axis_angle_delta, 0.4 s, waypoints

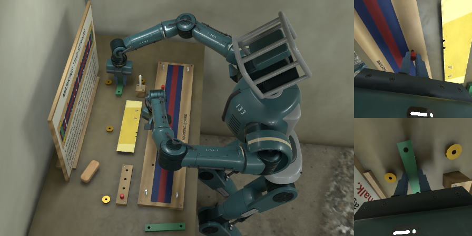R 584 -342 825, 0 0 -100, -100 8 0, 25. L 413 -40 858, 0 0 -100, 83 -56 0, 13. Base. Camera 398 1006 2262, -4 -62 -78, -100 0 5

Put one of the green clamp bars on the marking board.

right position: 0.0 0.0 1.8; rotation: 0.32 -0.11 0.94 0.1; gripper: 0.1
left position: -0.1 0.1 -1.6; gripper: 0.0
base: 0.0 0.0 0.0
